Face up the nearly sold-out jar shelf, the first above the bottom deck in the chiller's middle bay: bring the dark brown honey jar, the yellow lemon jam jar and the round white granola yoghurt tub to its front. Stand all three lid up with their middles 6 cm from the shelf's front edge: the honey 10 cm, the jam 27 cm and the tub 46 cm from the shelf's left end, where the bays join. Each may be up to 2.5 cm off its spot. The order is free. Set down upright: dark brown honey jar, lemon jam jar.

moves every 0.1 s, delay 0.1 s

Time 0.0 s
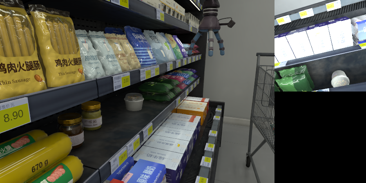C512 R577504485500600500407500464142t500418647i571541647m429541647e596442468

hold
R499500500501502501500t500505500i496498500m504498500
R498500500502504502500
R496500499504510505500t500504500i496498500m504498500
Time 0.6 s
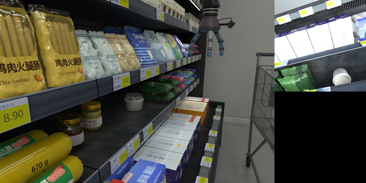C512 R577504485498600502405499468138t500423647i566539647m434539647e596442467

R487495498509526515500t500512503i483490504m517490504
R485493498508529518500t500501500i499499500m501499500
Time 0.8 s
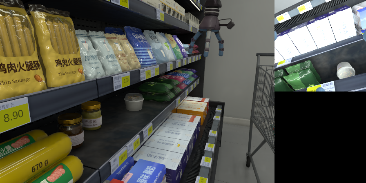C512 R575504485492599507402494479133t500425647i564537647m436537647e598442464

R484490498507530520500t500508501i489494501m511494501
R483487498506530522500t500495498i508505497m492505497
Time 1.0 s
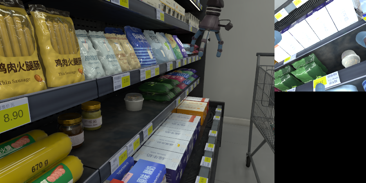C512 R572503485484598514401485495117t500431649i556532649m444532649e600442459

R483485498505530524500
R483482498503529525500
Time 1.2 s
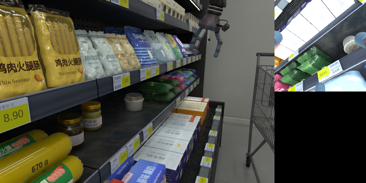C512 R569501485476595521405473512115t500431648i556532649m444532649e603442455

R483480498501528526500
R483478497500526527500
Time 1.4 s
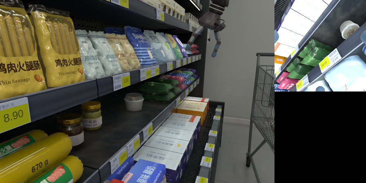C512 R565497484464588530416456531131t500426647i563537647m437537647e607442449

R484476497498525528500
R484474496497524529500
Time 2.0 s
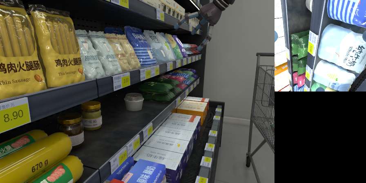C512 R557485483443568545462429560132t500426647i564537647m436537647e612442440

R487466493491517533500
R488464493490515533500
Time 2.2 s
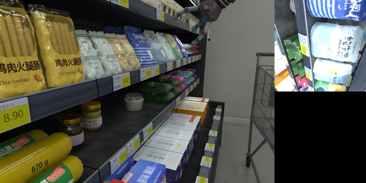C512 R554479482436559549483427566132t500426647i564537647m436537647e613442437

R489463492489514534500
R491465492489511532500
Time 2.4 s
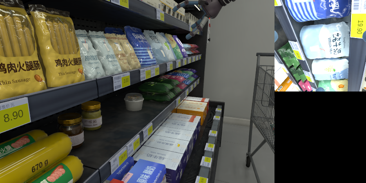C512 R552473481430549553504430571132t500426647i564537647m436537647e614442434

R492468492490508529500
R494474494492506523500
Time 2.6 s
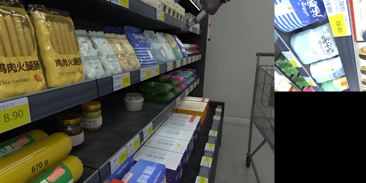C512 R550466480426539555522437574132t500426647i564537647m436537647e616442431

R496481496494504517500
R498488497496502510500
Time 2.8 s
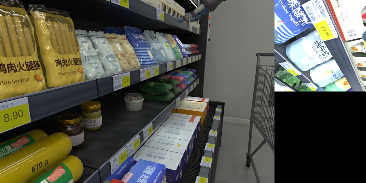C512 R549461479423530556534446577132t500426647i564537647m436537647e616442430

hold
hold
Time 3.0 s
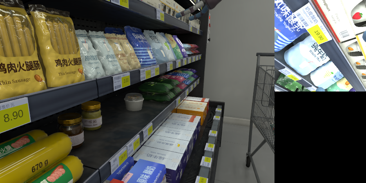C512 R548459478422526557540451578132t500426647i564537647m436537647e617442429

hold
hold
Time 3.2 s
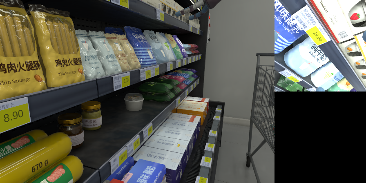C512 R548458478421525556540452578132t500426647i564537647m436537647e617442429

R500501501
R500503501e500503500
R500507500e500507500
R500511500e500512500
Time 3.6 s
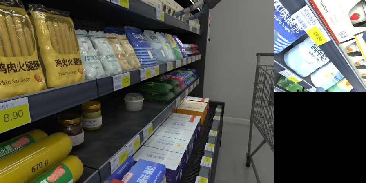C512 R548459478421526556540452578132t500426647i564537647m436537647e617443429

R500515500e500516500
R500519500e500520500
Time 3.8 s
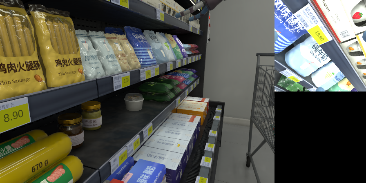C512 R548461478421526556540452578132t500426647i564537647m436537647e617446429

R500524500e500523500
R500528500e500526500
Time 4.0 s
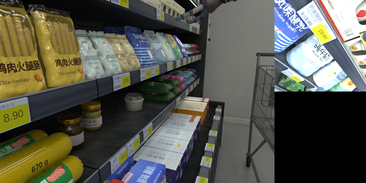C512 R548463478421525556540452578132t500426647i564537647m436537647e617447429

R500531500e500528500
R500534500e499528501
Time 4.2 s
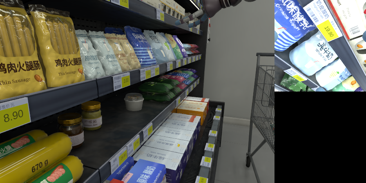C512 R548467478421526556540452578132t500426647i564537647m436537647e617452429

R501533500e500528500
R501532500e500528500
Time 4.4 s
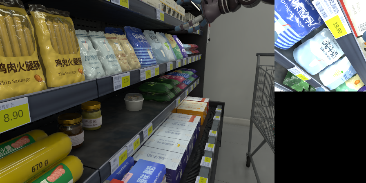C512 R548473478422526556540452578132t500426647i564537647m436537647e617457429

R500531500e500528500
R500532500e499528500
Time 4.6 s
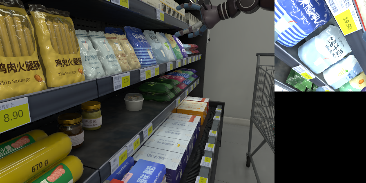C512 R548478478422527556540452578132t500426647i564537647m436537647e617462429

R500531500e499528500
R500530500e500528500
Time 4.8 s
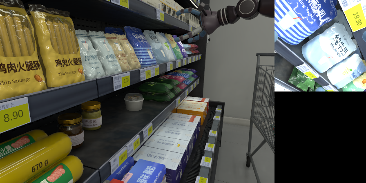C512 R548483478422527556540452578132t500426647i564537647m436537647e617467429

R500530500e500528500
R500530500e500528500
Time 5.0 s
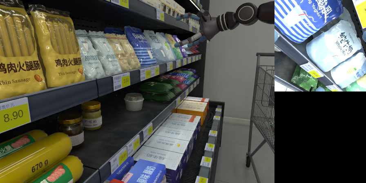C512 R548488478422527556540452578132t500426647i564537647m436537647e617472429

R500531500e500528500
R500531500e500528500
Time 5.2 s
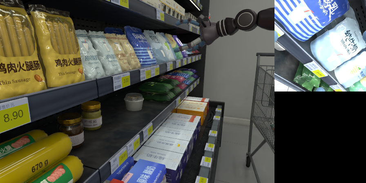C512 R548494478422527556540452578132t500426647i564537647m436537647e617479429

R500531500e500528500
R500531500e500528500
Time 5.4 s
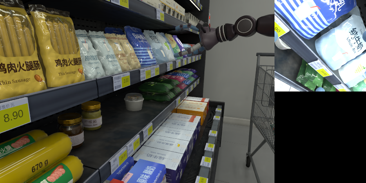C512 R548498478422527556540452578132t500426647i564537647m436537647e617482429

R500532500e500528500
R500530500e500528500
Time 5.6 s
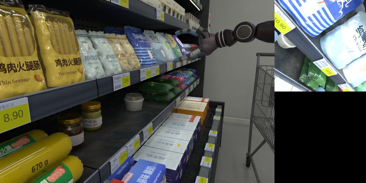C512 R548503478422527556540452578132t500426647i564537647m436537647e617487429

R500530501e500528500
R500530501e500528500
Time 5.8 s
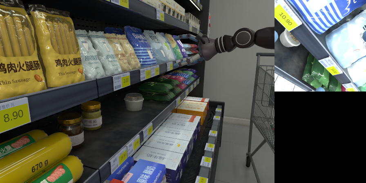C512 R548510478422527556540452578132t500426647i564537647m436537647e616494429

R500531500e500528500
R500531500e500528500
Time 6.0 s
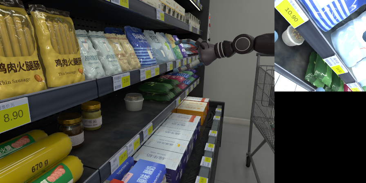C512 R548514478422527556540452578132t500426647i564537647m436537647e616499429

R500531500e500528500
R501531500e500528500
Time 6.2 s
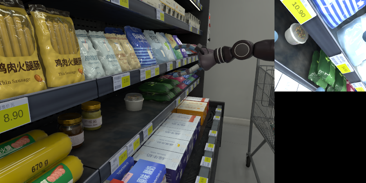C512 R548518478422527556540452578132t500426647i564537647m436537647e616502429

R501531500e500528500
R500531500e500528500
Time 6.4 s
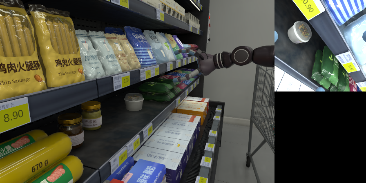C512 R548525478422527556540452578132t500426647i564537647m436537647e617509429

R500530500e500528500
R500531500e500528500
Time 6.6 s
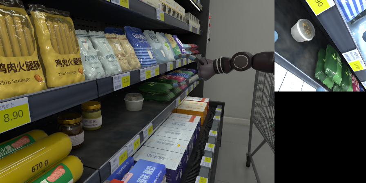C512 R548530478422527556540452578132t500426647i564537647m436537647e617514429

R500530500e500528500
R500531500e500528500
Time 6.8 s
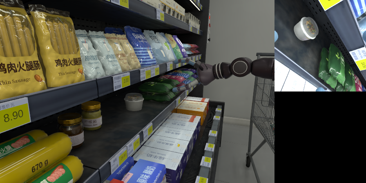C512 R548535478422527556540452578132t500426647i564537647m436537647e617519429

R500530500e500528500
R500531500e500528500
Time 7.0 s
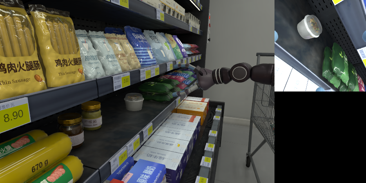C512 R548539478422527556540452578132t500426647i564537647m436537647e617524429

R500530500e500528500
R500530500e500528500
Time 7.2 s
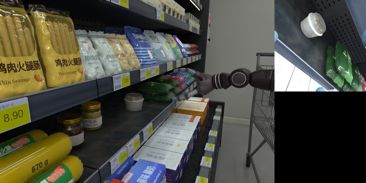C512 R548543478422527556540452578132t500426647i564537647m436537647e617527429

R500528500e500528500
R500526500e501528500
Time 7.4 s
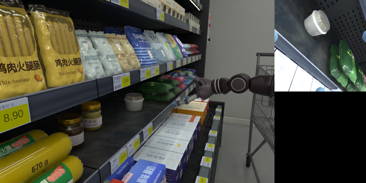C512 R548548478422527556540452578132t500426647i564537647m436537647e617532429

R500522500e501525500
R500517500e500519500
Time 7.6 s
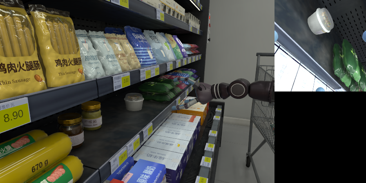C512 R548554478421526556540452578132t500426647i564537647m436537647e617539429

R500512500e500513500
R500507500e500508500
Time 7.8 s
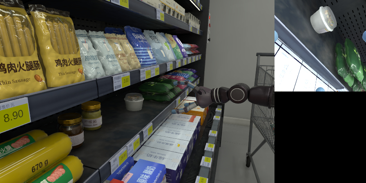C512 R548557478421525556540452578132t500426647i564537647m436537647e617541429

hold
hold
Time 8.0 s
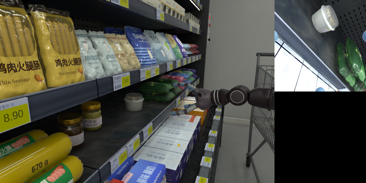C512 R548558478421525556540452578132t500426647i564537647m436537647e617542429

hold
R494500505
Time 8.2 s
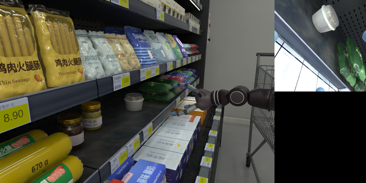C512 R548558478421525556540452578132t500426647i564537647m436537647e617542429

R487501510
R474501520
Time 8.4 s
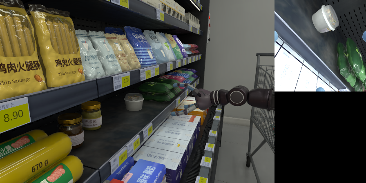C512 R546558479421526556540452578132t500426647i564537647m436537647e615542430

R463501527
R454502534
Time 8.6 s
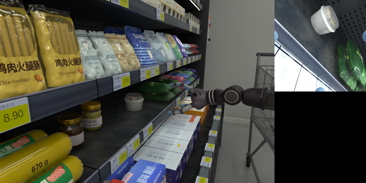C512 R543558482421526556540452578132t500426647i564537647m436537647e613542432

R450502536500500499500
R452502535
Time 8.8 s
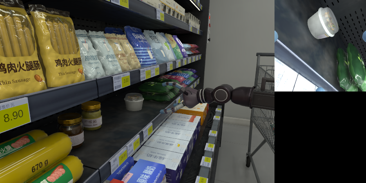C512 R535558488421526556540452578132t500426647i564537647m436537647e605542437

R456501531499500499500
R467501524
